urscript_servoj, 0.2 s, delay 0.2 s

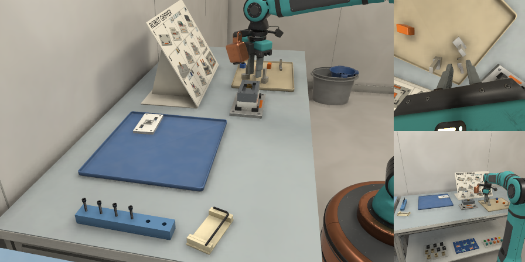R joints 1 -3 106 0 76 -59, 622 -6 48, 0 0 -100, -85 52 -1, 31. Camera 254 1189 495, 39 -78 -48, -90 -44 -2
servoj([0.0093, -0.0532, 1.8564, -0.0037, 1.3314, -1.0311])
rq_move(184)

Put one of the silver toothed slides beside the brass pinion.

servoj([0.0082, -0.0502, 1.8791, -0.0050, 1.3060, -1.0297])
rq_move(255)
